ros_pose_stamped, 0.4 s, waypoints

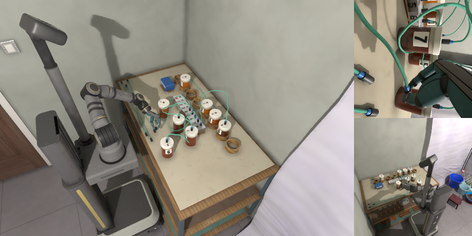R 362 115 85, -26 -65 -72, 90 -43 6, 3, tips 11 28 105, 14 49 106, 5 38 53. Base. Camera 72 -795 1187, 30 62 -73, 90 -43 0
pose: {position: {x: 0.3615, y: 0.1150, z: 0.0846}, orientation: {x: 0.790, y: 0.486, z: -0.300, w: 0.224}}
gripper: {position: 0.0025}
thumb: {thumb_x: 0.0108, thumb_y: 0.0284, thumb_z: 0.1047}
index: {index_x: 0.0142, index_y: 0.0489, index_z: 0.1055}
middle: {middle_x: 0.0055, middle_y: 0.0380, middle_z: 0.0528}
base: {forward: 0.0000, left: 0.0000, turn_left: 0.000}

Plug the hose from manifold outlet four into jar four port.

pose: {position: {x: 0.3679, y: 0.1144, z: 0.1981}, orientation: {x: 0.790, y: 0.484, z: -0.302, w: 0.225}}
gripper: {position: 0.0000}
thumb: {thumb_x: 0.0156, thumb_y: 0.0544, thumb_z: 0.0937}
index: {index_x: 0.0184, index_y: 0.0247, index_z: 0.0936}
middle: {middle_x: 0.0055, middle_y: 0.0380, middle_z: 0.0527}
base: {forward: 0.0000, left: -0.0005, turn_left: 0.000}
